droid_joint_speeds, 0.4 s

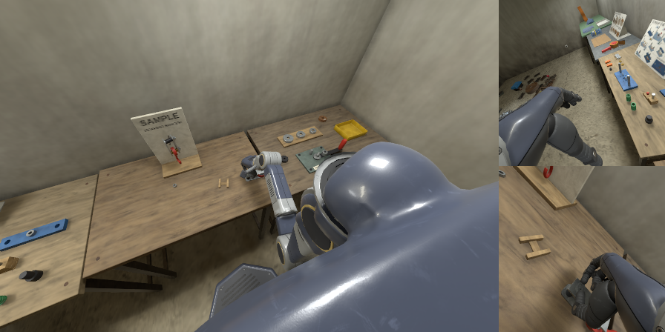R joints 15 6 10 92 16 -64 -27, 473 -319 861, 0 1 -100, 100 -1 0, 6, tips 18 31 106, 19 60 108, 7 44 65, -10 42 58, -22 42 52. L joints 99 103 -65 119 68 -107 107, 341 480 1251, 25 8 -97, -3 -100 -9, 96, tips 15 12 123, 21 -106 124, 4 -106 125, -13 -107 122, -28 -104 102. Torso joints 690. Base. Head -36 53. Camera 92 -42 1544, 49 -36 -80, -59 -81 0

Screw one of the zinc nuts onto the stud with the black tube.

[-0.39, -0.04, -0.22, 0.04, -1.41, -0.11, 2.45, 0.98, 0.000, 0.000, 0.000, 0.000, 0.000, 0.000, 0.000, 0.000, 0.000, 0.000, 0.000, 0.000, 0.000, 0.000, 0.000, 0.00, 0.00, 0.00, 0.00, 0.00, 0.00, 0.00, 0.00, 0.000, 0.000, 0.000, 0.000, 0.000, 0.000, 0.000, 0.000, 0.000, 0.000, 0.000, 0.000, 0.000, 0.000, 0.000, 0.000, 0.000, 0.000, 0.000, 0.00, 0.00]
